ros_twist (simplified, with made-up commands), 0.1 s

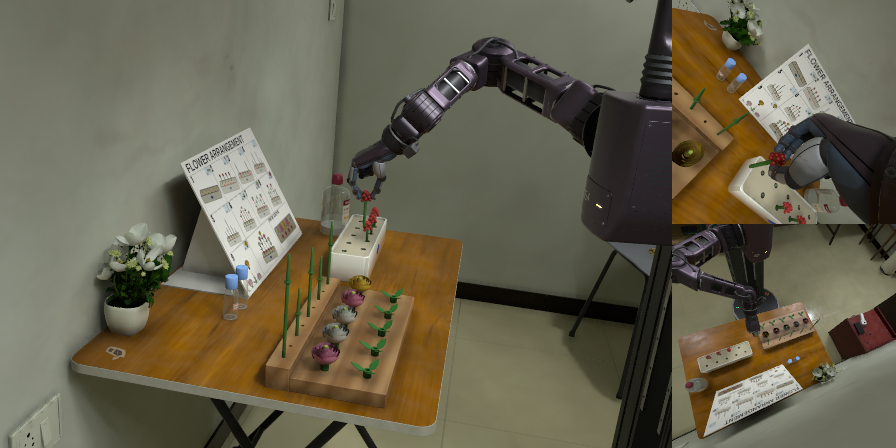R 482 -267 221, -4 -18 -98, 98 -20 -1, 14, tips 13 26 104, 20 53 105, 6 51 105, -8 36 47, -18 35 42. Base. Camera 559 1144 616, -1 -95 -31, -100 -1 7

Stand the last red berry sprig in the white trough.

twist: {linear: {x: -0.010, y: -0.217, z: -0.078}, angular: {x: 0.00, y: 0.00, z: 0.00}}
gripper: {position: 0.000}
thumb: {thumb_x: 0.000, thumb_y: 0.000, thumb_z: 0.000}
index: {index_x: 0.000, index_y: 0.000, index_z: 0.000}
middle: {middle_x: 0.000, middle_y: 0.000, middle_z: 0.000}
ring: {ring_x: 0.000, ring_y: 0.000, ring_z: 0.000}
little: {little_x: 0.000, little_y: 0.000, little_z: 0.000}
cmd_vel: {linear: {x: 0.000, y: 0.000}, angular: {z: 0.00}}
